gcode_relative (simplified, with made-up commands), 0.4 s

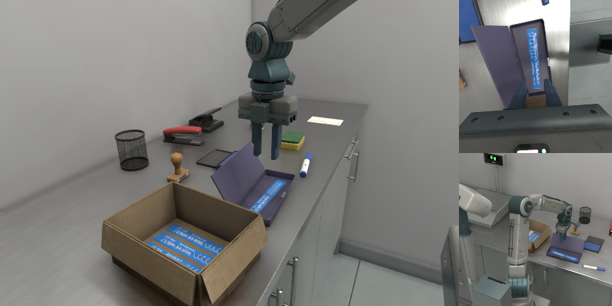R 531 -46 126, 0 0 -100, -100 4 0, 30. Camera 296 520 392, 46 -79 -40, -87 -49 -3

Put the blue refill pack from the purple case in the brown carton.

G91 G1 X0.0 Y-1.5 Z-8.6 A-2.4 B0.1 C0.0 S36.5
